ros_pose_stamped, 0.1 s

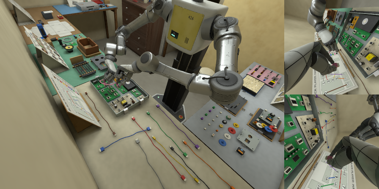R 648 -129 154, 74 8 -67, -9 100 3, 0, tips 17 41 134, 17 66 135, 7 49 68, -11 46 60. L 619 -1 231, 62 -1 -78, 0 100 -1, 3, tips 16 -36 135, 17 -61 136, 7 -49 67, -11 -47 60. Base. Camera 896 491 760, -47 -48 -74, -77 63 7
right_pose: {position: {x: 0.6477, y: -0.1293, z: 0.1536}, orientation: {x: -0.035, y: 0.913, z: 0.030, w: 0.405}}
right_gripper: {position: 0.0003}
right_thumb: {thumb_x: 0.0169, thumb_y: 0.0406, thumb_z: 0.1339}
right_index: {index_x: 0.0171, index_y: 0.0657, index_z: 0.1351}
right_middle: {middle_x: 0.0069, middle_y: 0.0485, middle_z: 0.0675}
right_ring: {ring_x: -0.0108, ring_y: 0.0463, ring_z: 0.0600}
left_pose: {position: {x: 0.6190, y: -0.0008, z: 0.2313}, orientation: {x: -0.002, y: 0.944, z: -0.003, w: 0.329}}
left_gripper: {position: 0.0027}
left_thumb: {thumb_x: 0.0161, thumb_y: -0.0362, thumb_z: 0.1348}
left_index: {index_x: 0.0172, index_y: -0.0612, index_z: 0.1355}
left_middle: {middle_x: 0.0073, middle_y: -0.0489, middle_z: 0.0675}
left_ring: {ring_x: -0.0109, ring_y: -0.0470, ring_z: 0.0603}
base: {forward: 0.0000, left: 0.0000, turn_left: 0.000}

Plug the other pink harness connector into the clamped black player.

right_pose: {position: {x: 0.6478, y: -0.1835, z: 0.1527}, orientation: {x: -0.023, y: 0.912, z: 0.025, w: 0.409}}
right_gripper: {position: 0.0000}
right_thumb: {thumb_x: 0.0216, thumb_y: 0.0798, thumb_z: 0.1124}
right_index: {index_x: 0.0248, index_y: 0.0272, index_z: 0.1150}
right_middle: {middle_x: 0.0069, middle_y: 0.0485, middle_z: 0.0674}
right_ring: {ring_x: -0.0108, ring_y: 0.0463, ring_z: 0.0599}
left_pose: {position: {x: 0.6206, y: -0.0517, z: 0.2040}, orientation: {x: -0.008, y: 0.935, z: -0.009, w: 0.353}}
left_gripper: {position: 0.0000}
left_thumb: {thumb_x: 0.0251, thumb_y: -0.0771, thumb_z: 0.1148}
left_index: {index_x: 0.0263, index_y: -0.0209, index_z: 0.1104}
left_middle: {middle_x: 0.0071, middle_y: -0.0493, middle_z: 0.0672}
left_ring: {ring_x: -0.0109, ring_y: -0.0470, ring_z: 0.0604}
